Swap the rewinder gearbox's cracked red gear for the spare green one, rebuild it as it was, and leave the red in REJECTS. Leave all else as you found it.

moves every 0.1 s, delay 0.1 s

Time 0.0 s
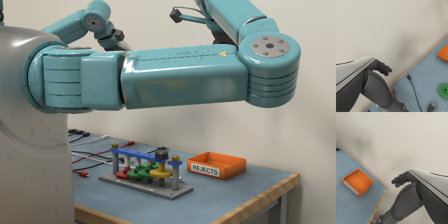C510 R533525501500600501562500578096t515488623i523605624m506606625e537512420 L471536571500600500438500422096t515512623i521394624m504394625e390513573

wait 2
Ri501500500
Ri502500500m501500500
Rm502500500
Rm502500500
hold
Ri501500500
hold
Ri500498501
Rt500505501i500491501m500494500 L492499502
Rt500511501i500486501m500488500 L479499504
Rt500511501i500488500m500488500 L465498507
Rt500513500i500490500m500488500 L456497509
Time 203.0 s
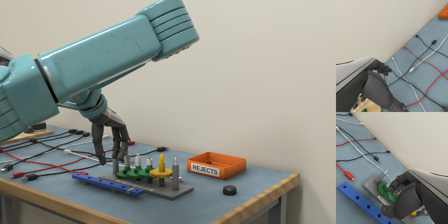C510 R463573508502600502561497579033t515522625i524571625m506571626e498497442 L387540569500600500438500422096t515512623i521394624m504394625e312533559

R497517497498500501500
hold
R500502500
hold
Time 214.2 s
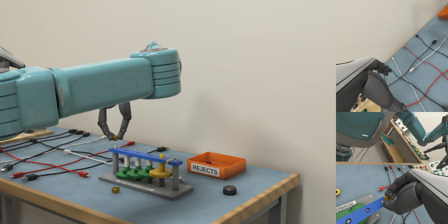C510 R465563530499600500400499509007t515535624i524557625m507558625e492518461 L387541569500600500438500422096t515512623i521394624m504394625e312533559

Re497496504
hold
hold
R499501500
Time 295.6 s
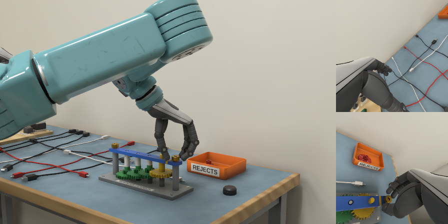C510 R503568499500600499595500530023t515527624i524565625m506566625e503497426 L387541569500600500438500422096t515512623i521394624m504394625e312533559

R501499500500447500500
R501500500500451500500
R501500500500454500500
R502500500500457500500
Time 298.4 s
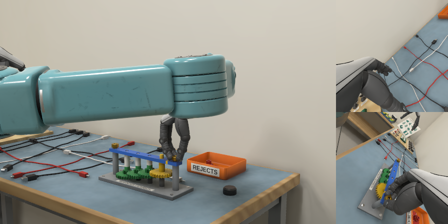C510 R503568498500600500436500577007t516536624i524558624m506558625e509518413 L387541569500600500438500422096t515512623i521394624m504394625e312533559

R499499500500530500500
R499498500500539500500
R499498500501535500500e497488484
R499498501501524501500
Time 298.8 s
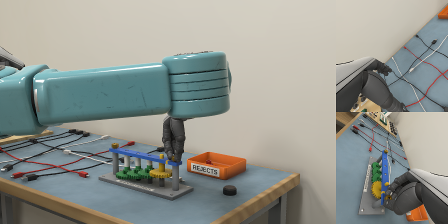C510 R503568498501600499473501596007t516536623i525558624m506558625e508516405 L387541569500600500438500422096t515512623i521394624m504394625e312533559

R499498501501517501500
R499498501500515500500
R499498501500514500500
R500498501500514500500
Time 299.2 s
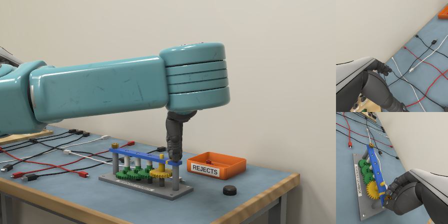C510 R503568498500600500502500600007t516536624i525558624m506558625e507513403 L387541569500600500438500422096t515512623i521394624m504394625e311533558

R500498501500514500500
R499498501500514500500
R499498501500515500500
R500498501500516500500
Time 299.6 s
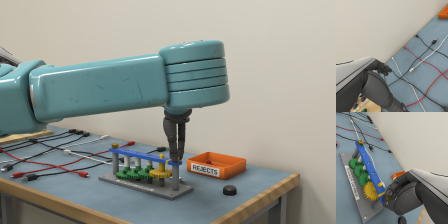C510 R503568498500600500522500598007t515536624i525558624m506558625e507513403 L387541569500600500438500422096t515512623i521394624m504394625e311533558

R500498501500517500500t503523491i497489496m500489495e501501506
R500498501500517500500
R500498501500516500500
R499498501500516500500
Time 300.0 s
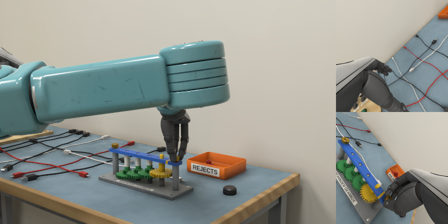C510 R503568498500600500544500590007t515535624i524558624m507558625e508513405 L387541569500600500438500422096t515512623i521394624m504394625e312533559

R499498501499521500500
R499499501499529501500
R500499501500535500500
R500499500500538500500e498493533
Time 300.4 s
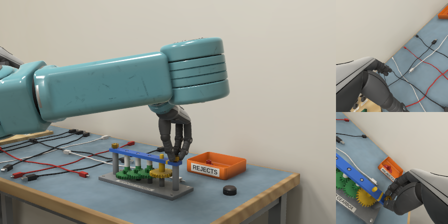C510 R503568498500600500569500572008t514535624i524557624m507558625e508512411 L387541569500600500438500422096t515512623i521394624m504394625e312533559

R500499500499534500500t506524490
R500499500499525500500
R500499500500517500500
R500500500500499500500
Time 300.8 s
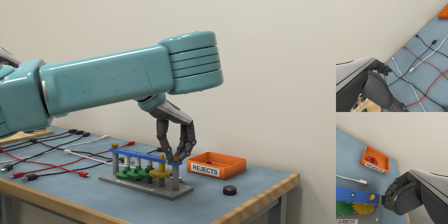C510 R503568499500600500594500534008t513535624i524557624m507559625e507510423 L387541569500600500438500422096t515512623i521394624m504394625e312533559

hold
hold
hold
hold
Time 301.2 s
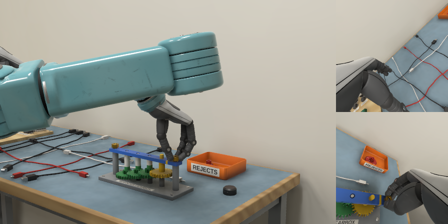C510 R503568499500600500594500535008t514535624i524557624m507559625e507510422 L387541569500600500438500422096t515512623i521394624m504394625e311533559

R500499500500515500500t507524490
R500499500500530500500e495497527
R500499500500536500500
R500499500500535500500e491493530
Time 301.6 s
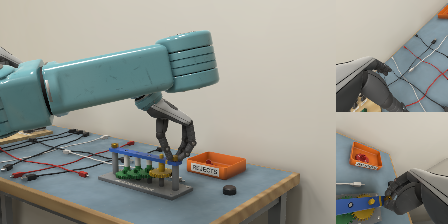C510 R503568499500600500600500509008t513535624i524557624m508559625e506510428 L387541569500600500438500422096t515512623i521394624m504394625e311533559

R500499500500527500500t510524490m498486494e491489523
R500499499500518500500e492489516
R500499498500513500500e494491510
R500500497500512500500t502523491i498490496m498483492e494492510
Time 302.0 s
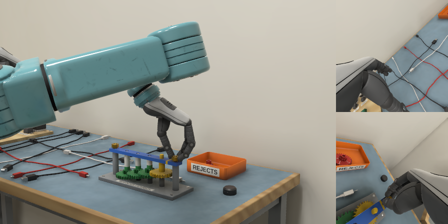C510 R503567500501600501597500474000t523542622i523554624m507560626e503507438 L387541569500600500438500422096t515512623i521394624m504394625e312533559

R498502497499512501500t494515493i498493497m499486493e494492510
R497502498499513501500t493514494i498492497m499486493e493491511
R497501499500521501500m499488494e491492515
R496501499500527501500e488491520
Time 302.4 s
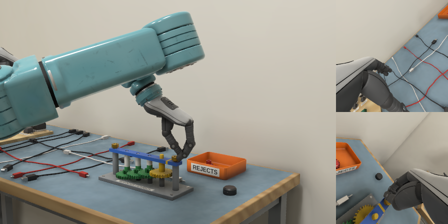C510 R504567499501600500590500455000t526550619i522555624m507556625e500503442 L387541569500600500438500422096t515512623i521394624m504394625e312533559

R496501500499520501500i499491497e490493515
R496501500499508501500
hold
Rm500487494
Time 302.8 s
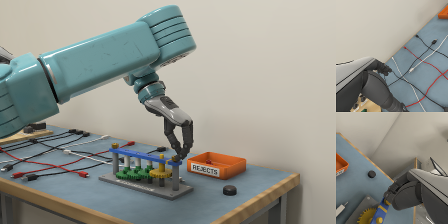C510 R504567499501600500577499436000t526550619i523557625m506556625e497500447 L387541569500600500438500422096t515512623i521394624m504394625e311533559

Ri498489495
R497499500m499487494
R497497500t491510496
R496494501t493506497i499490496m498490495
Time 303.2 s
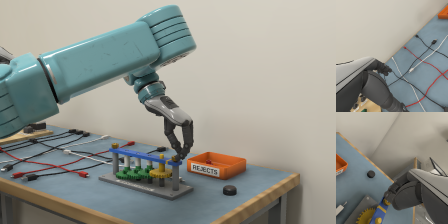C510 R504567498501600499576499435000t526551619i522558625m507554625e497500447 L387541569500600500438500422096t515512623i521394624m504394625e311533559

R497492502t492494502i500497498m500500498
R498492503t491480505i501506500m500510500
R497494502t491476505i501509500m500515502e497493500
R498497500e497492499
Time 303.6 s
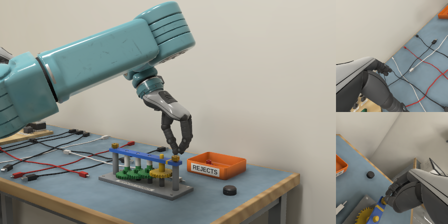C510 R502564499500600500577500436004t518540622i523560625m506558623e496499447 L387541569500600500438500422096t515512623i521394624m504394625e311533559

hold
hold
hold
hold
hold
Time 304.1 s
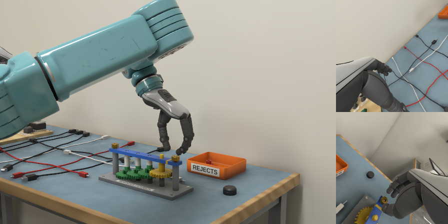C510 R502563499500600500577500436025t515526624i524567625m506567625e496497447 L387541569500600500438500422096t515512623i521394624m504394625e312533559

R500503500500489500500t500501500i500499500m500499500
R500505500500478500500t501506499i500498500m500497499
R501506499500473500500t500501500i500499500m500499500
R501506499500473500500t501505499i500498500m500497499
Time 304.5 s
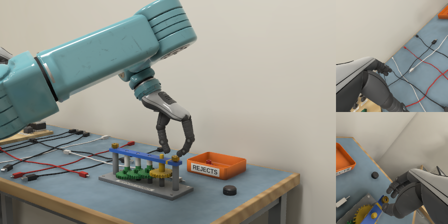C510 R502565499500600500588500453021t515529624i524566625m506565625e497497444 L387541569500600500438500422096t515512623i521394624m504394625e312533559

R500506500500473500500t500499501m500499501
R500505500501472500500t500502501i500496501m500496501e507499480
R500504500501472500500t500502501m500496501e507499478
R500503500500475500500t500504500i500495500m500494500e507501479
